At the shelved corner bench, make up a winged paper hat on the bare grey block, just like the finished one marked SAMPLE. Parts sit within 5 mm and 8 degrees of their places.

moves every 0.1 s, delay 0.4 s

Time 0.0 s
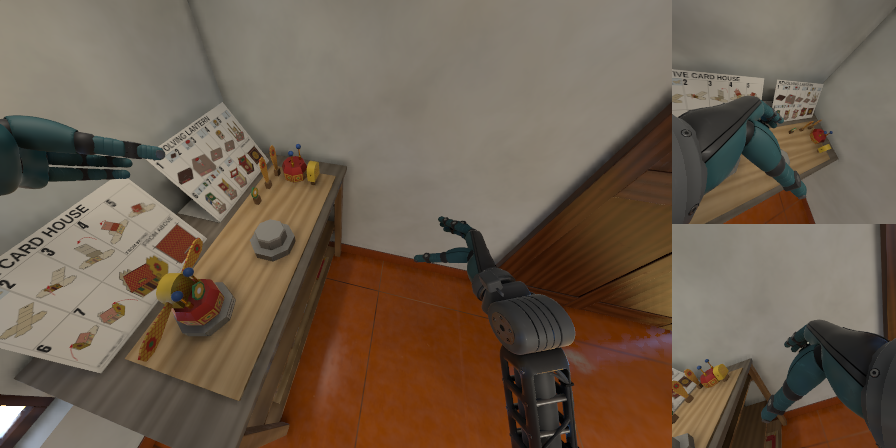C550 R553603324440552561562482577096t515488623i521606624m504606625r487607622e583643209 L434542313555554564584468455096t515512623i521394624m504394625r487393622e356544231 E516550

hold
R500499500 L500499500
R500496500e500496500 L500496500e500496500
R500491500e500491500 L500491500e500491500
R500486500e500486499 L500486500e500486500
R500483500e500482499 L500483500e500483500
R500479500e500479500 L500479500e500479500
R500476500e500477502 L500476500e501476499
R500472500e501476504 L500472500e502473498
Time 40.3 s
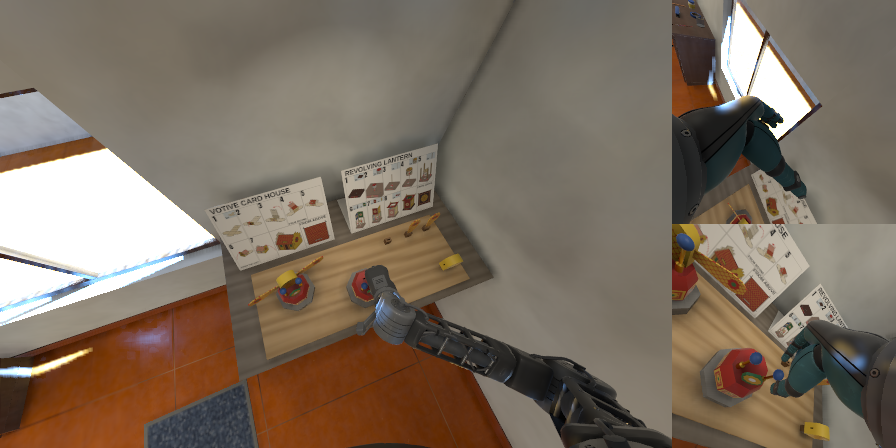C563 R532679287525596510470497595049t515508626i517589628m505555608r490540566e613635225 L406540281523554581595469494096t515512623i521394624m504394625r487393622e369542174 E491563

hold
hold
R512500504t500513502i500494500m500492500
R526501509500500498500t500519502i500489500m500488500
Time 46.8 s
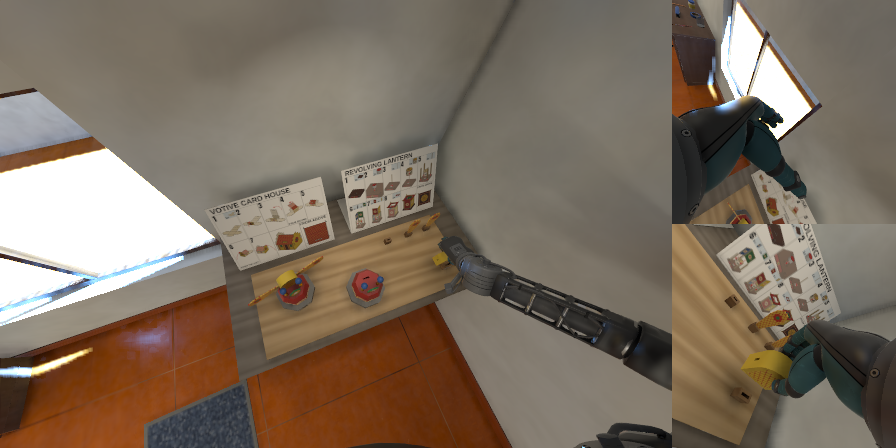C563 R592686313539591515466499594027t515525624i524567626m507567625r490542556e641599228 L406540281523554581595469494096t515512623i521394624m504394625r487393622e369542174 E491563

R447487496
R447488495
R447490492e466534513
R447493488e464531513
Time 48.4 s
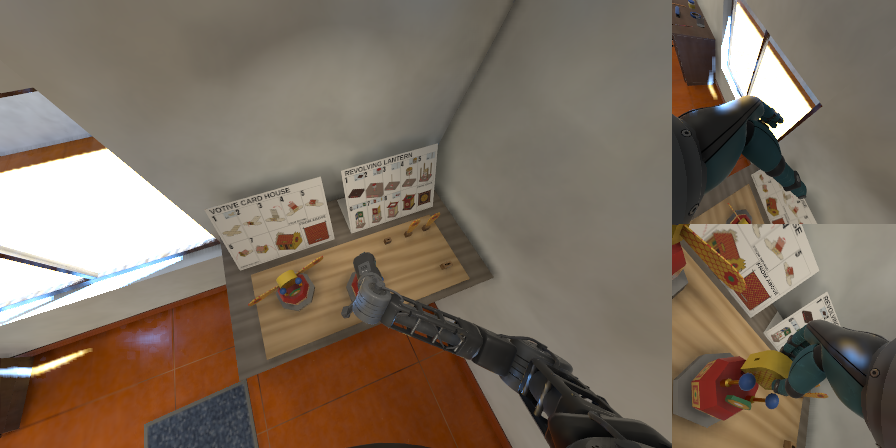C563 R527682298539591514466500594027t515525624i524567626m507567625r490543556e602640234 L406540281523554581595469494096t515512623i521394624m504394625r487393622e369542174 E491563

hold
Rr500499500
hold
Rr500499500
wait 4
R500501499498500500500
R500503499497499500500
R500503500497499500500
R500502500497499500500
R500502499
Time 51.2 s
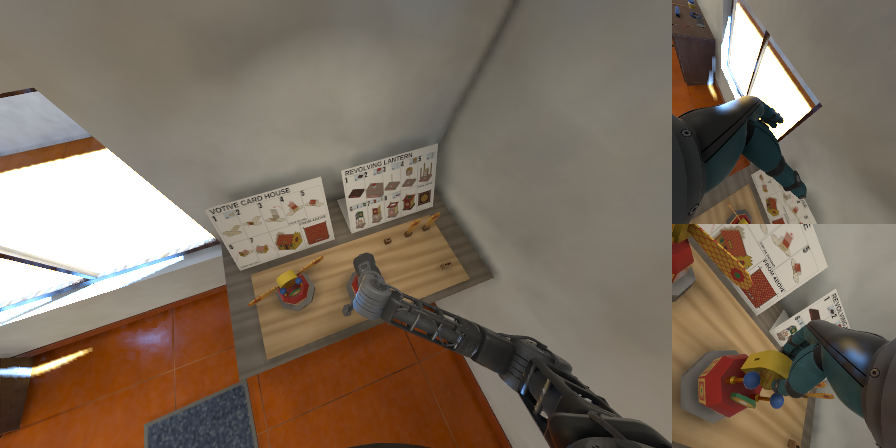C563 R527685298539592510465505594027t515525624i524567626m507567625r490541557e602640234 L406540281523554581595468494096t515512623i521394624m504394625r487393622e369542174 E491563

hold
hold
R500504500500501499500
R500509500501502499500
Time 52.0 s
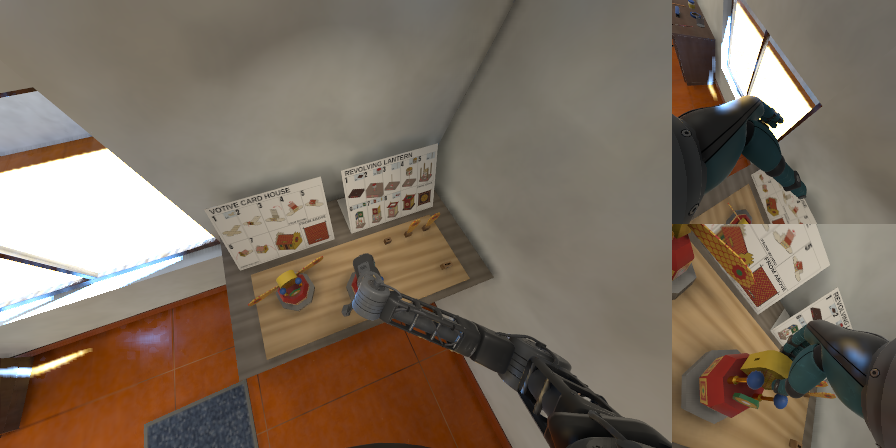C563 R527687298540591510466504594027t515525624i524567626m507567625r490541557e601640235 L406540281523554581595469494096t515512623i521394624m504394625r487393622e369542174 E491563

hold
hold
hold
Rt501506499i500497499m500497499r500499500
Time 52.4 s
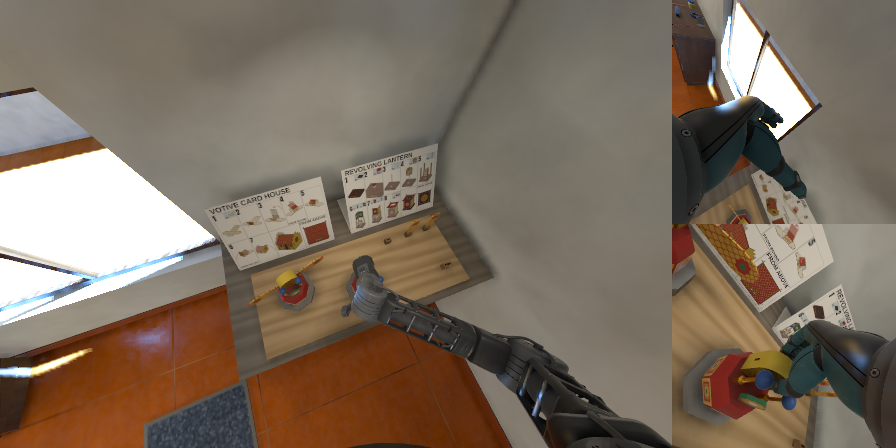C563 R527690298540591510467504594027t515524624i524567626m507567625r490541557e601641234 L406540281523554581595469494096t515512623i521394624m504394625r487393622e369542174 E491563

Rt500501500i500499500m500499500r500499500
Rt500498500i500502500m500502500r500501500
Rt500496500i500504500m500504500r500501500
Rt500492500i500510500m500509500r500500502
Rr500499505
Rt500497500i499505500r500500507
Rr500499506
Rr500500504
Rr500500503
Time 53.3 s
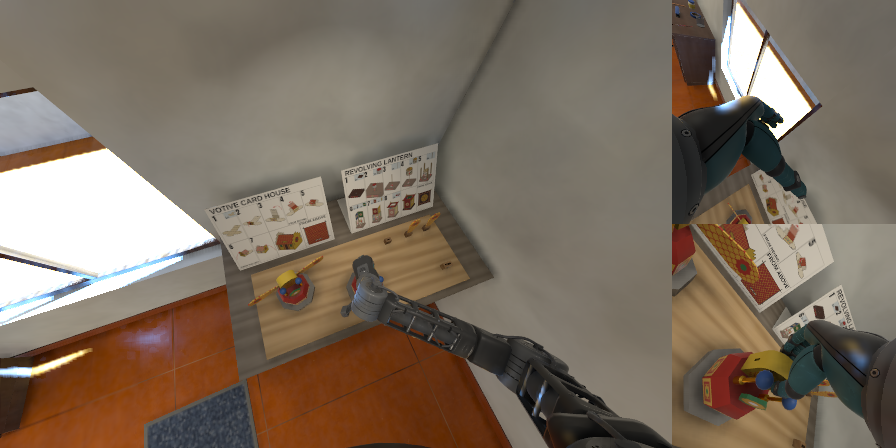C563 R527690297540591510467504594040t515518625i524574626m507573625r490541558e601640234 L406540281523554581595468494096t515512623i521394624m504394625r487393622e369542174 E491563

hold
hold
R500488500
R501475501
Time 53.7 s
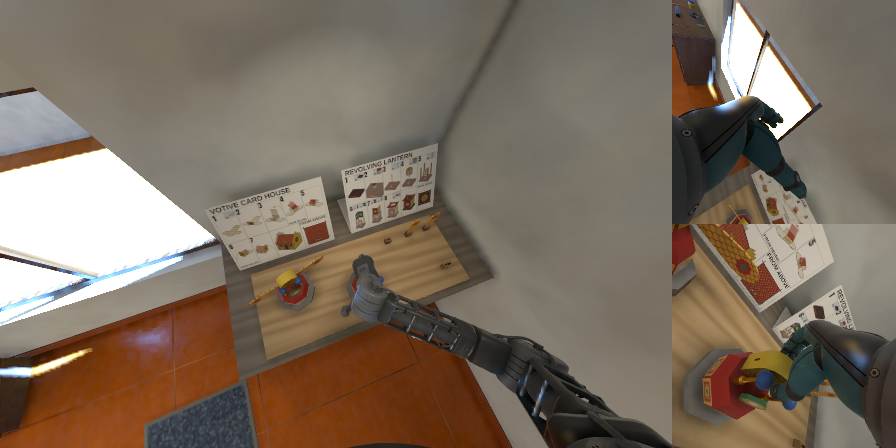C563 R527690298540591510467504594044t515517625i524577626m507577625r490540565e601640234 L406540281523554581595468494096t515512623i521394624m504394625r487393622e369542174 E491563

R508465508
R516464515500500499500
R528476526501500498500e518485512
R536492534e523482510
R541501538501500498500e524481507
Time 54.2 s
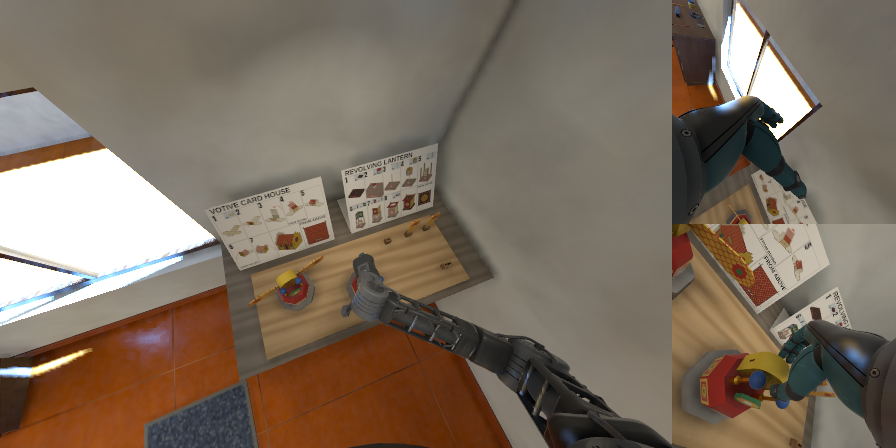C563 R527683298539591510467504594044t515517625i523577626m507577625r490540566e602639235 L406540281523554581595469494096t515512623i521394624m504394625r487393622e369542174 E491563

R542503538502500498500e522482505
R541503537e520482504
R541503537502500499500e517484505
R541503538502500499500e514485505
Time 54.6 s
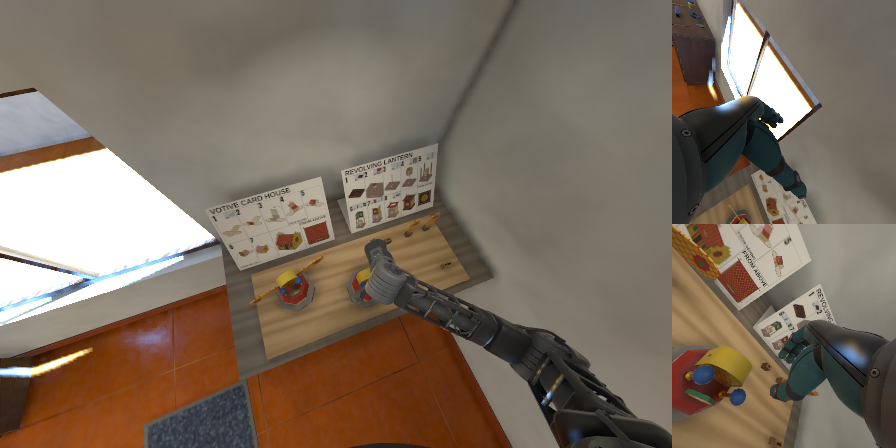C563 R540676309541590511467504594044t515517625i523577626m507577625r490540566e611633239 L406540281523554581595468494096t515512623i521394624m504394625r487393622e369542174 E491563

R541503538502500498500e512486506
R541503537
R541503537501500499500
R541504537502500498500
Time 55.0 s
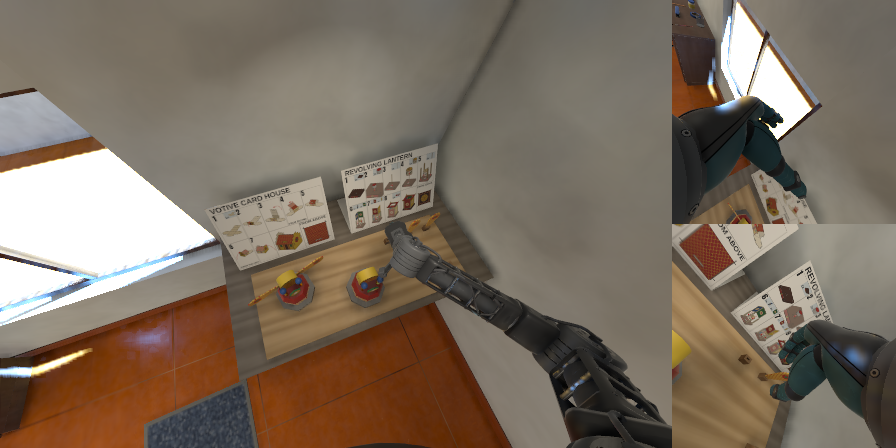C563 R557677325543589513467502594044t515517625i523577626m507577625r490540566e618626242 L406540281523554581595468494096t515512623i521394624m504394625r487393622e369542174 E491563

R541506536
R539514532501500499500
R536520527501500499500
R525522517
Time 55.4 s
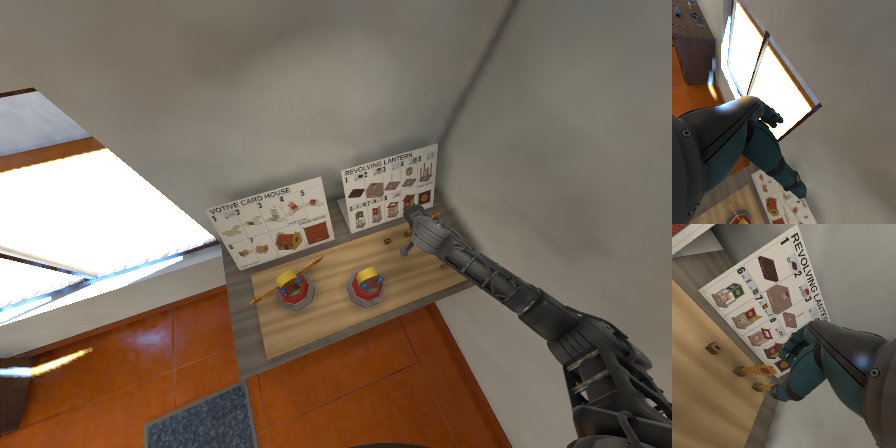C563 R574678341545588514467502594044t515517625i523577626m507577625r490540566e621621245 L406540281523554581595468494096t515512623i521394624m504394625r487393622e369542174 E491563

R515517508
R507511503
R504507502
hold
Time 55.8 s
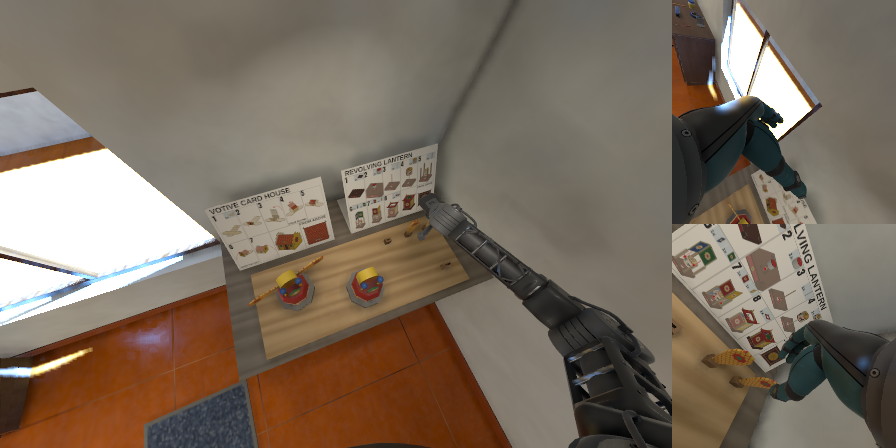C563 R590685354547587516467501594044t515517625i523577626m507577625r490540566e620621247 L406540281523554581595469494096t515512623i521394624m504394625r487393622e369542174 E491563

R500501500
hold
hold
hold
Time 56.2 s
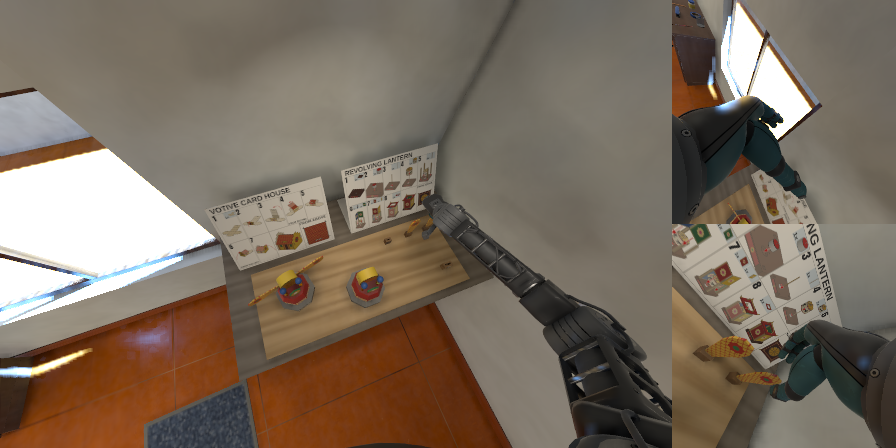C563 R593689356547587516467501594044t515517625i523577626m507577625r490540566e619621248 L406540281523554581595469494096t515512623i521394624m504394625r487393622e369542174 E491563

R504508502501500500500t500512500i500488500m499488500
R508517503
R511525504t500503500i500498500m500499500
R513526505500500501500t501507499i500496499m500497499r500500499
R512523505t500502499r500500499
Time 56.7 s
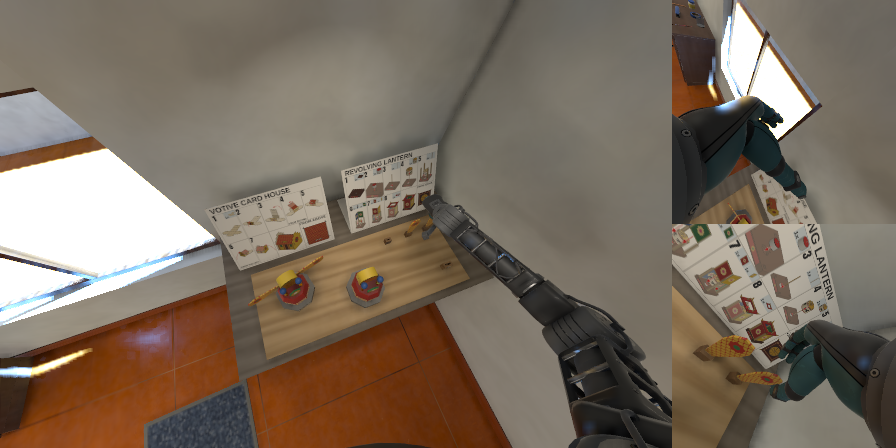C563 R593689356547587516467500594044t515517625i523576626m507576625r490540566e619622248 L406540281523554581595469494096t515512623i521394624m504394625r487393622e369542174 E491563

R509517503t501507498i500493499m500493499
R504509501t501508498i499494499m500494499r500500497
R501503500t501509498i499495499m500495499
Rt500497501i500501501m500501501r500500501
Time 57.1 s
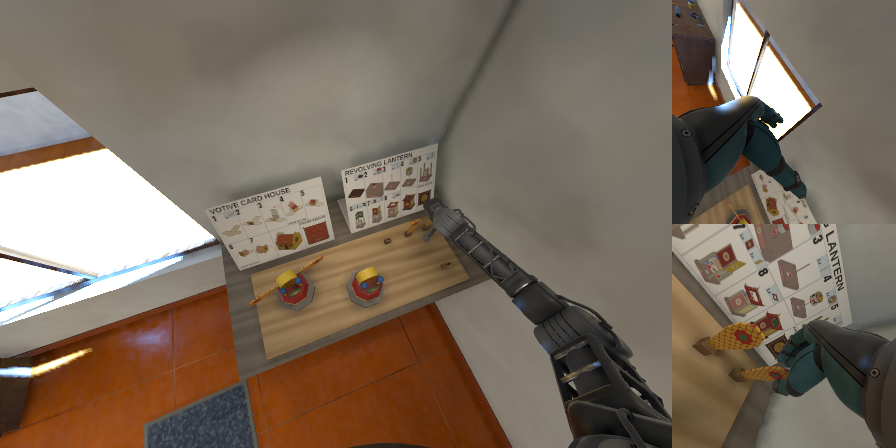C563 R598699358546587516467500594025t515527624i524567625m506568625r490540566e615624249 L406540281523554581595469494096t515512623i521394624m504394625r487393622e369542174 E491563

R501500500t499494502i501504501r500500503
Rt499498502i501498501m500497501
hold
Rt500505500i500495500m500495500
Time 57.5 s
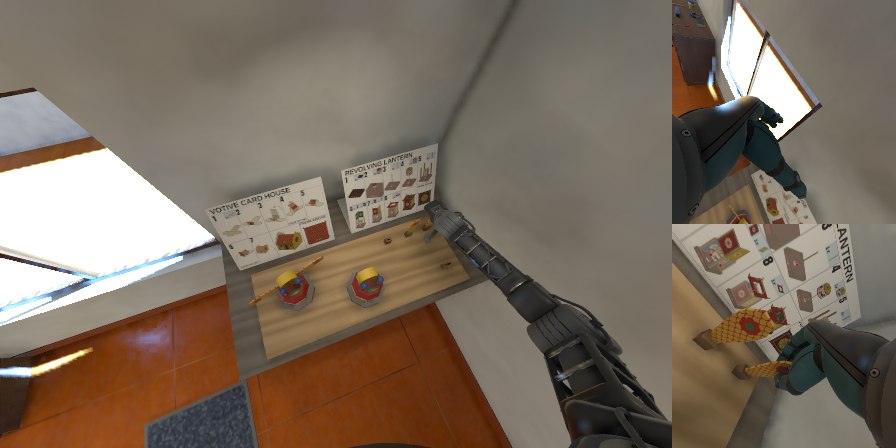C563 R599702358546587517467500594009t516536622i523560624m506561624r490540563e614625249 L406540281523554581595469494096t515512623i521394624m504394625r487393622e369542174 E491563

Rt500505500i500494500m500495500
Rt500505500i500495500m500495500
Rt500504500i500494500m500495500
Rt500504500i500495500m500495500
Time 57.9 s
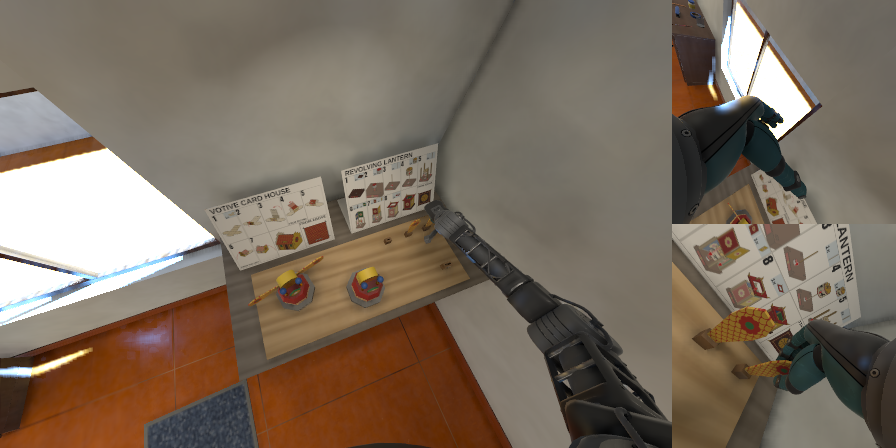C563 R600702358546587517467500594011t515533624i524559626m506559625r490540566e614625249 L406540281523554581595469494096t515512623i521394624m504394625r487393622e369542174 E491563

Rt500502499i499498499m500499499
Rt501507497i499497498m500498498r500500498
Rt501512495i498496497m500497497r500500497
Rm500496498
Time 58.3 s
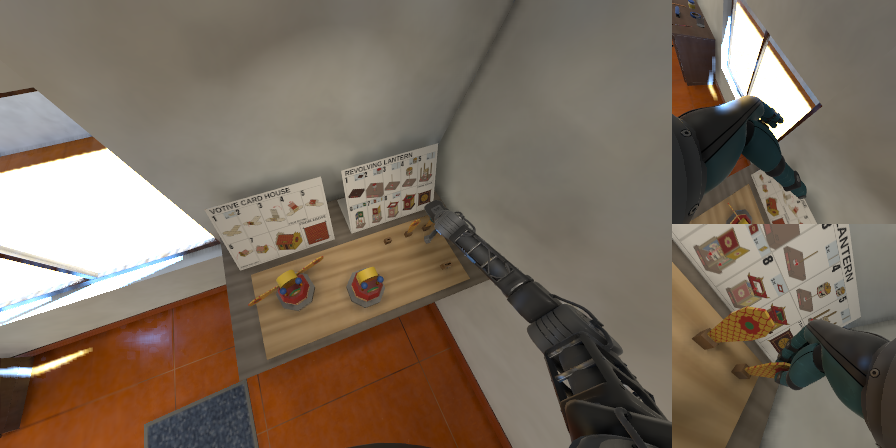C563 R600702358546587517467500594002t515537625i524554626m506554626r490540566e614625249 L406540281523554581595469494096t515512623i521394624m504394625r487393622e369542174 E491563

Ri499495498r500500497
Ri499494498r500500497
Rt501509497m499495498
Rr500500497
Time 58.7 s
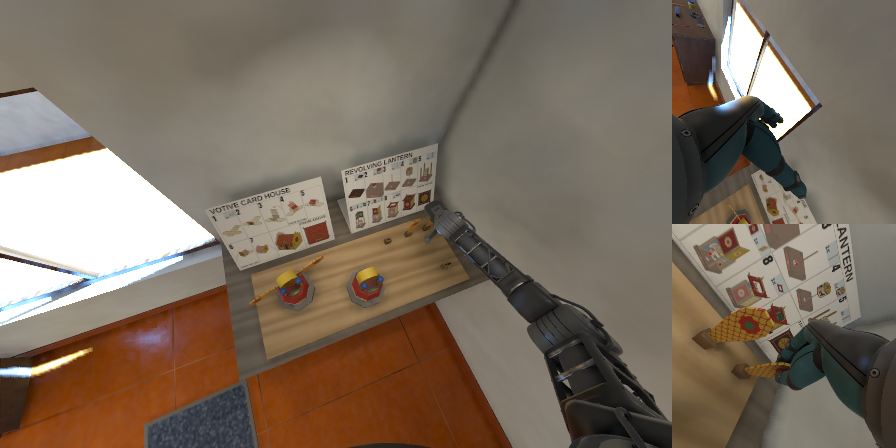C563 R600702358546587517467500594000t515539624i524554625m507554625r490540564e614625249 L406540281523554581595468494096t515512623i521394624m504394625r487393622e369542174 E491563

R500498500
R500490500
R500479499t501510497r500501497
R500471494498500503500e520483496
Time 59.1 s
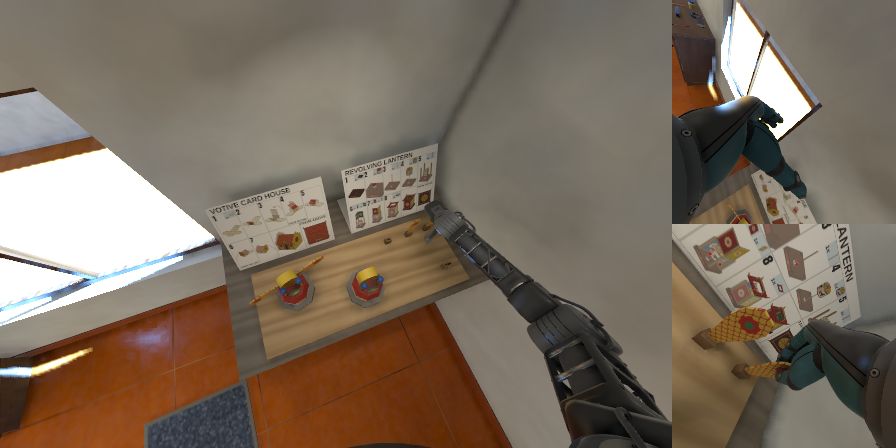C563 R600702358546587517467499594000t515539624i524554625m506554625r490540561e614625249 L406540281523554581595468494096t515512623i521394624m504394625r487393622e369542174 E491563

R499470487496500506500
R497480484493501511500r500501499
R492494483490502515500
R490500484489502517500
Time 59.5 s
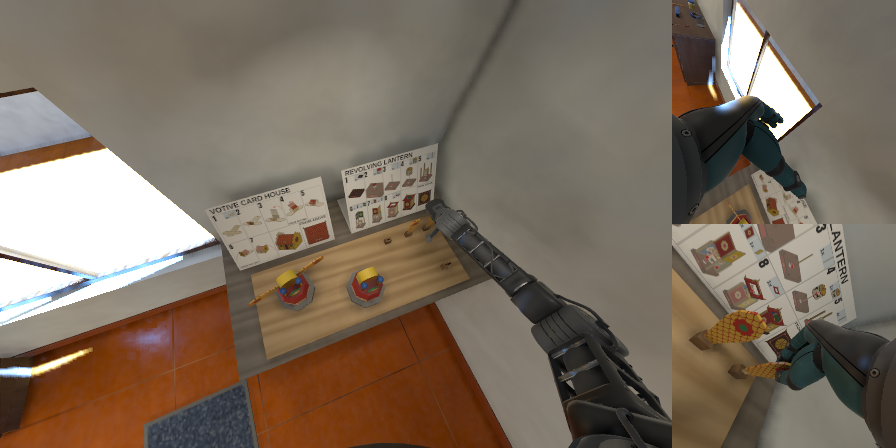C563 R599697358546587517467499594000t515539624i524554625m506554625r490541558e619621248 L406540281523554581595469494096t515512623i521394624m504394625r487393622e369542174 E491563

R491500485489502518500
R492501484489502518500
R492502484489501518500
R492502483489501517500
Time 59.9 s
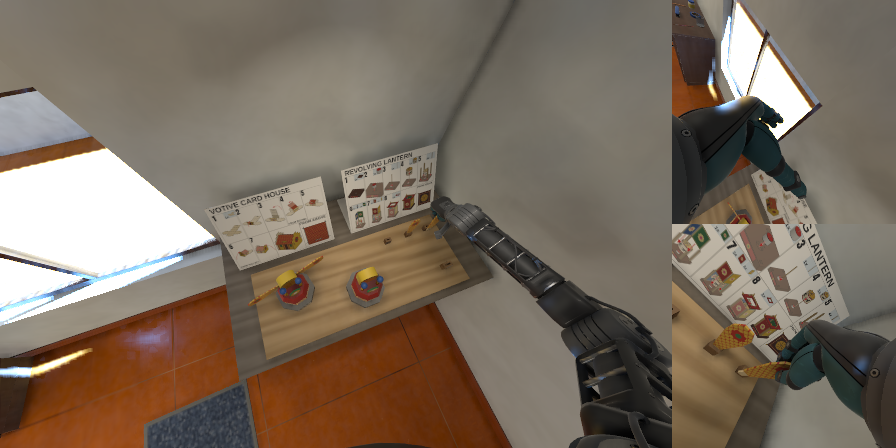C563 R597691351531595506468505595000t515539624i524554625m506554625r490542556e625615246 L406540281523554581595468494096t515512623i521394624m504394625r487393622e369542174 E491563

R492502483490502517500
R491502483490502518500
R491503482491501519500
R491503482493501520500
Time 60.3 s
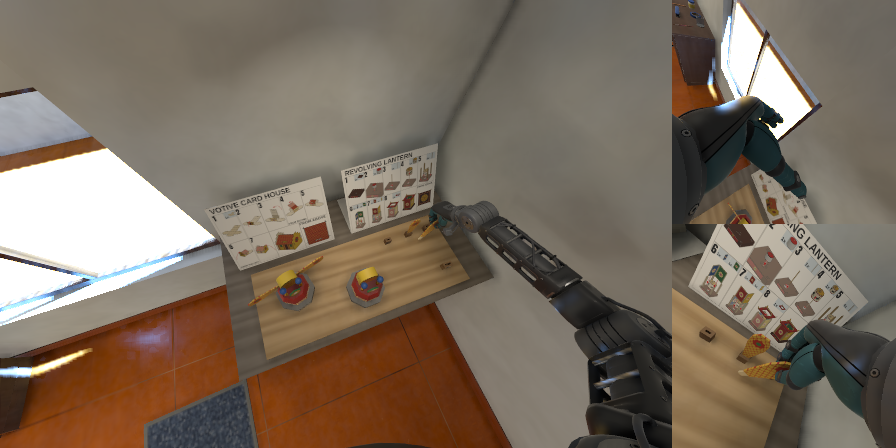C563 R592691343506599490468511594000t515539624i524554625m506554625r490542556e628613245 L406540281523554581595468494096t515512623i521394624m504394625r487393622e369542174 E491563

R491504481494501520500
R491504481495502520500
R491504482496502520500
R491504482497502520500
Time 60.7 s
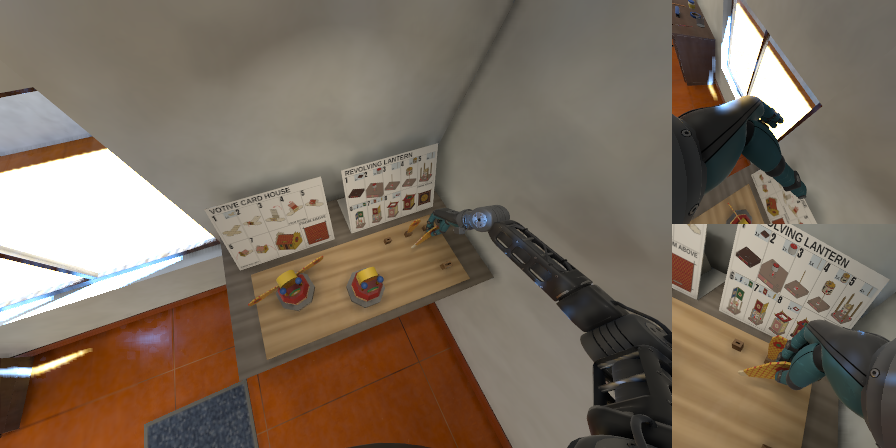C563 R588692336480595477466515593000t515539624i524554625m506554625r490542556e629613242 L406540281523554581595468494096t515512623i521394624m504394625r487393622e369542174 E491563

R491504481498501520500
R491504481498501521500
R491505481497501521500
R489505481497502520500
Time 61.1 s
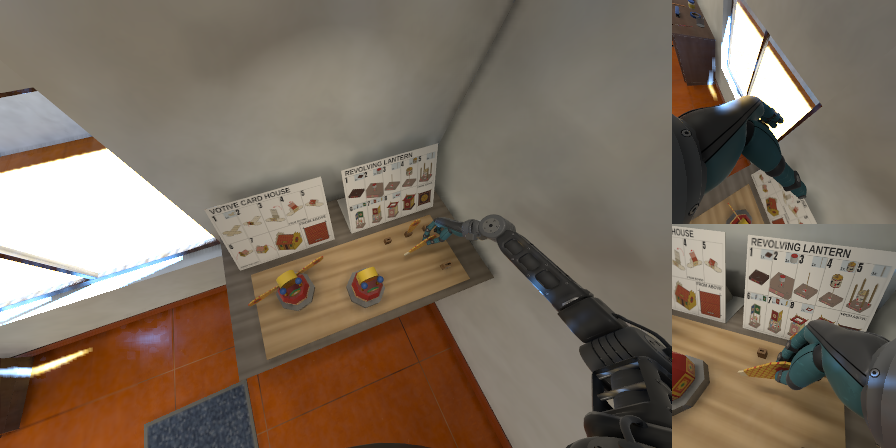C563 R583693328453584472464511593000t515539624i524554625m506554625r490542556e627618236 L406540281523554581595468494096t515512623i521394624m504394625r487393622e369542174 E491563

R486505481498502519500
R477507480498501515500
R468508481498500510500e490512488
R467507485499500505500e493508489
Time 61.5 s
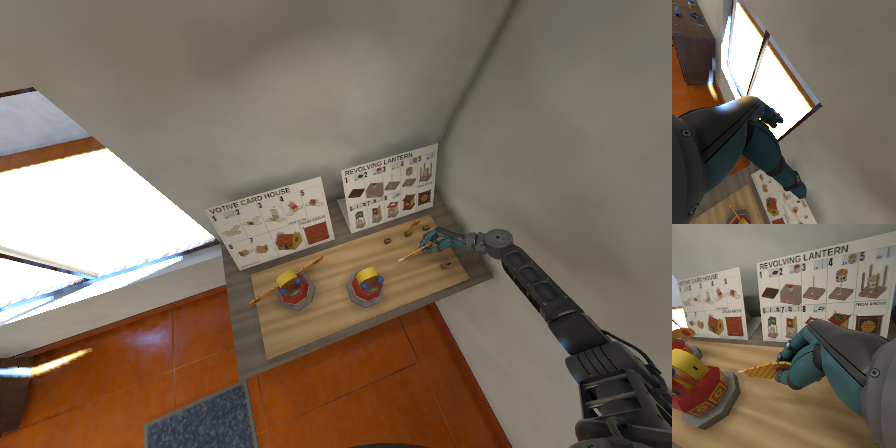C563 R578694320431565470464504593000t515539624i524554625m506554625r490542556e623625231 L406540281523554581595468494096t515512623i521394624m504394625r487393622e369542174 E491563

R474505490e495505492
R485503495500500501500e497503495
hold
hold
